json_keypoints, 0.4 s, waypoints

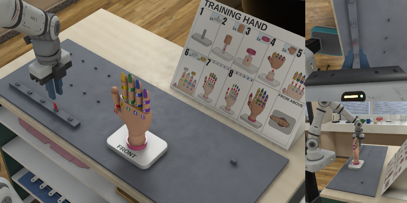R 398 302 979, 0 -1 -100, 98 22 -1, 16. Camera -10 -684 1906, 44 58 -68, 79 -61 0
{"arm": {"points": [398.2, 303.3, 1098.7, 380.2, 298.1, 978.8, 415.0, 306.0, 978.5]}}

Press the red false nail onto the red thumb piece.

{"arm": {"points": [393.1, 311.4, 1089.9, 375.7, 307.5, 969.9, 410.6, 315.3, 969.9]}}
